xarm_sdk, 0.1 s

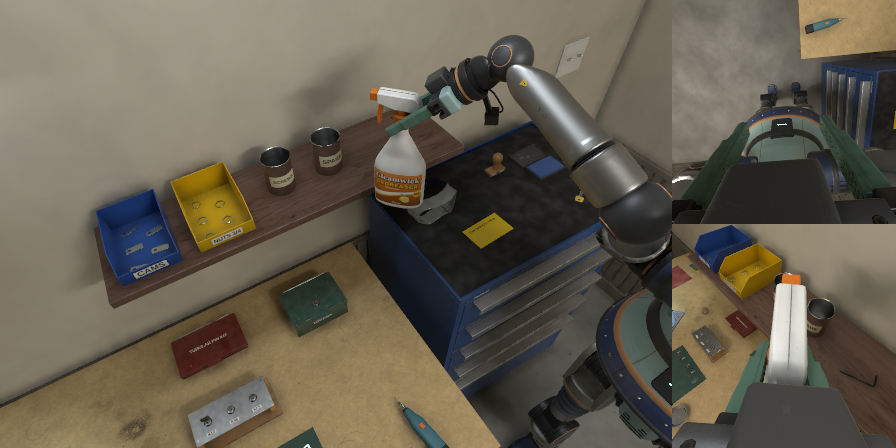R 368 -574 1463, 52 -56 -64, -74 -68 0, 33. L 284 -20 1457, 0 0 -100, 0 -100 0, 80. Camera 755 -1 1973, -25 -61 -75, -88 47 -8
right.set_servo_cartesian([368.4, -574.3, 1463.5, -179.6, -50.1, -47.7])
right.set_gripper_position(346)
left.set_servo_cartesian([284.2, -20.1, 1456.9, 179.9, 0.0, 0.0])
left.set_gripper_position(850)

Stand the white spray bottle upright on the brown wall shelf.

right.set_servo_cartesian([360.3, -607.0, 1463.8, -179.5, -50.1, -53.3])
right.set_gripper_position(252)
left.set_servo_cartesian([283.8, -19.9, 1457.0, 179.9, 0.0, 0.0])
